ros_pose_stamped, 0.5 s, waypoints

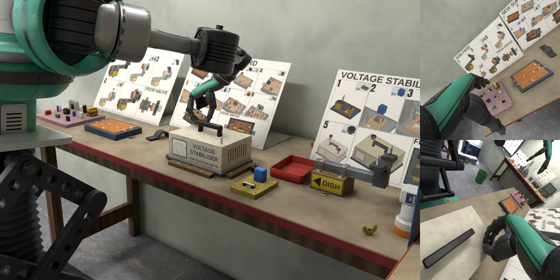R 553 -87 829, 0 0 -100, -41 91 0, 17, tips 15 31 124, 24 63 125, 5 63 124, -10 43 56, -22 42 51. L 389 452 981, 0 0 -100, -100 0 0, 96, tips 15 12 123, 21 -106 124, 4 -106 125, -13 -107 122, -28 -104 102. Base. Camera -419 -915 1192, 73 60 -32, 64 -77 1
right_pose: {position: {x: 0.5533, y: -0.0869, z: 0.8287}, orientation: {x: -0.212, y: 0.977, z: 0.000, w: 0.000}}
right_gripper: {position: 0.0168}
right_thumb: {thumb_x: 0.0153, thumb_y: 0.0312, thumb_z: 0.1237}
right_index: {index_x: 0.0240, index_y: 0.0628, index_z: 0.1247}
right_middle: {middle_x: 0.0052, middle_y: 0.0633, middle_z: 0.1244}
right_ring: {ring_x: -0.0100, ring_y: 0.0431, ring_z: 0.0556}
right_little: {little_x: -0.0218, little_y: 0.0418, little_z: 0.0512}
left_pose: {position: {x: 0.3889, y: 0.4518, z: 0.9815}, orientation: {x: 0.707, y: -0.707, z: 0.000, w: 0.000}}
left_gripper: {position: 0.0960}
left_thumb: {thumb_x: 0.0150, thumb_y: 0.0120, thumb_z: 0.1231}
left_index: {index_x: 0.0211, index_y: -0.1057, index_z: 0.1242}
left_middle: {middle_x: 0.0040, middle_y: -0.1062, middle_z: 0.1253}
left_ring: {ring_x: -0.0126, ring_y: -0.1069, ring_z: 0.1215}
left_little: {little_x: -0.0281, little_y: -0.1044, little_z: 0.1022}
base: {forward: 0.0000, left: 0.0000, turn_left: 0.000}

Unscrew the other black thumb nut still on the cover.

right_pose: {position: {x: 0.5547, y: -0.0848, z: 0.8282}, orientation: {x: 0.047, y: 0.999, z: -0.002, w: -0.001}}
right_gripper: {position: 0.0225}
right_thumb: {thumb_x: 0.0152, thumb_y: 0.0279, thumb_z: 0.1241}
right_index: {index_x: 0.0243, index_y: 0.0660, index_z: 0.1248}
right_middle: {middle_x: 0.0054, middle_y: 0.0667, middle_z: 0.1244}
right_ring: {ring_x: -0.0102, ring_y: 0.0430, ring_z: 0.0555}
right_little: {little_x: -0.0212, little_y: 0.0410, little_z: 0.0520}
left_pose: {position: {x: 0.3890, y: 0.4521, z: 0.9813}, orientation: {x: 0.707, y: -0.707, z: 0.000, w: 0.001}}
